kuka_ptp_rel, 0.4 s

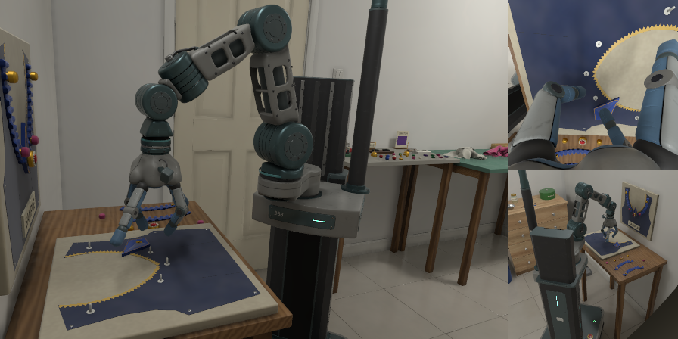R joints 3 37 9 123 0 49 49, 467 -209 96, 0 0 -100, 2 -100 0, 41, tips 0 -31 158, 124 0 138, 0 29 158, -124 0 138. Torso joints 555. Base. Camera 1093 221 400, -92 -32 -22, -34 94 6

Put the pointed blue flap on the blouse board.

PTP_REL {A1 8.38, A2 -3.66, A3 2.33, A4 -0.39, A5 -0.48, A6 -1.71, A7 -29.12}
GRIP(79.5)
SET_thumb({thumb_x 0.0, thumb_y -4.8, thumb_z 0.2})
SET_middle({middle_x 0.0, middle_y 4.9, middle_z 0.0})
